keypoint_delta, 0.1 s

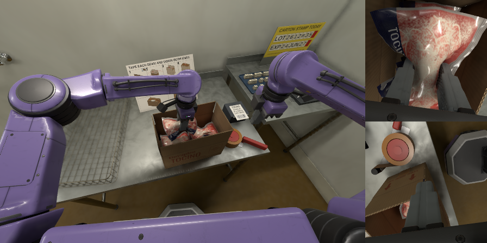R 263 406 299, 0 100 0, 7 0 -100, 0. L -5 482 337, -11 99 -3, -26 0 96, 34. Base. Head -4 54. Camera 733, 0 81 59, 100 0 0

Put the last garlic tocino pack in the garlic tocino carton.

R499500500 L494587499487499490484498503 B500500500
